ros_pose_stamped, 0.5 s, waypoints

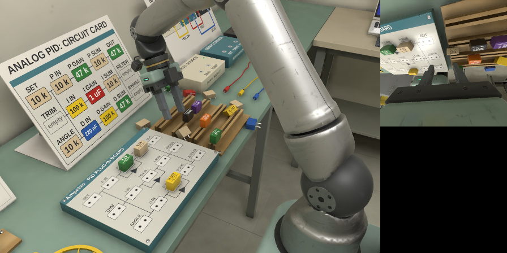R 468 -166 77, -44 15 -89, -13 -99 -10, 48. Camera 51 510 587, 39 -72 -58, -88 -48 0
pose: {position: {x: 0.4675, y: -0.1659, z: 0.0773}, orientation: {x: -0.970, y: 0.052, z: 0.230, w: 0.066}}
gripper: {position: 0.0478}

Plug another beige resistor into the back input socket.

pose: {position: {x: 0.4558, y: -0.1945, z: 0.0482}, orientation: {x: -0.978, y: 0.068, z: 0.177, w: 0.086}}
